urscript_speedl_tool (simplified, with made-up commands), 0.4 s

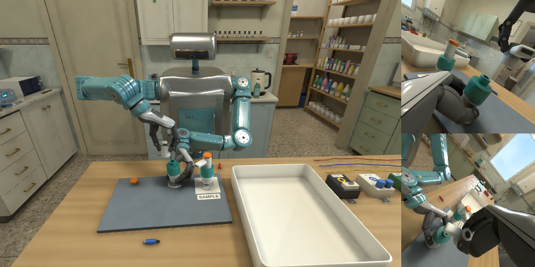R -117 333 584, 2 100 -8, 100 -2 1, 21, tips 16 27 124, 24 64 125, 6 63 125. L -100 476 604, -51 37 -78, -84 0 55, 25, tips 15 -26 124, 21 -68 125, 5 -64 125. Camera 518, 0 44 90, 100 0 0

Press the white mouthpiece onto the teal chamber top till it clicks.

right: speedl(in_tool([0.045, 0.037, 0.063, 0.03, 0.13, -0.24]), a=5)
right: rq_move(237)
right: set_thumb([0.000, 0.000, 0.000])
right: set_index([0.000, 0.000, 0.000])
right: set_middle([0.000, 0.000, 0.000])
left: speedl(in_tool([0.000, 0.000, 0.000, 0.00, 0.00, 0.00]), a=5)
left: rq_move(226)
left: set_thumb([0.000, 0.000, 0.000])
left: set_index([0.000, 0.000, 0.000])
left: set_middle([0.000, 0.000, 0.000])
